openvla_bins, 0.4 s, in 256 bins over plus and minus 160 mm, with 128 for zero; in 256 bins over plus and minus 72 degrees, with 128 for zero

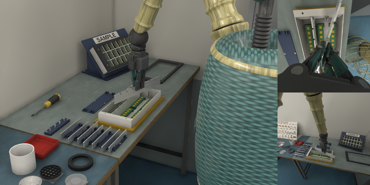R -1 -33 1699, 0 90 43, 71 30 -63, 3. Base. Camera 790, 2 -91 -42

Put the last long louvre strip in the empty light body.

123 146 93 129 99 115 0 128 128 128
